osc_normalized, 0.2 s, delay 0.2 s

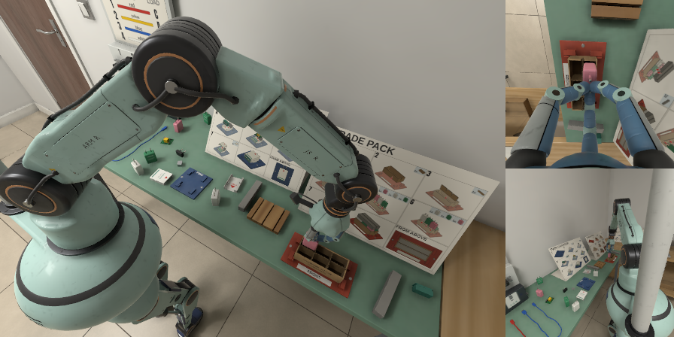R 286 -497 946, 2 6 -100, 89 -46 -1, 0, tips 0 -8 146, 7 4 147, -7 4 146. Base. Camera -69 -494 1537, 59 34 -73, 52 -86 2

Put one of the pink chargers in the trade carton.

[-0.001, 0.001, -0.066, 0.000, 0.000, 0.000, 1.00, 0.000, 0.000, 0.000, 0.000, 0.000, 0.000, 0.000, 0.000, 0.000, 0.000, 0.000, 0.000]
